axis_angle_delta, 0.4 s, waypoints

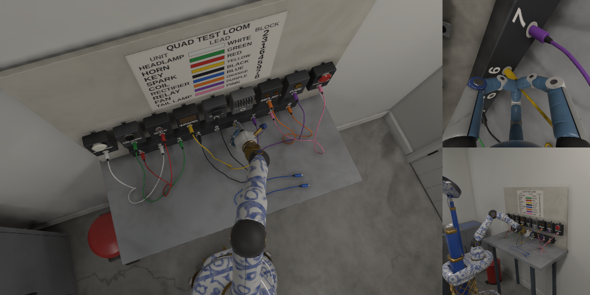R 681 -190 66, 75 2 -67, -66 -3 -75, 0, tips 0 -6 131, 8 4 134, -8 4 134. Base. Camera 260 15 1225, 30 -10 -95, -30 -95 0

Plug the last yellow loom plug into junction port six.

position: -0.6 0.1 0.3; rotation: 0.42 0.74 -0.53 0.4; gripper: 2.9; thumb: 0.0 -1.6 0.3; index: 1.3 0.8 -0.1; middle: -1.1 0.7 -0.1
base: 0.0 0.0 0.0
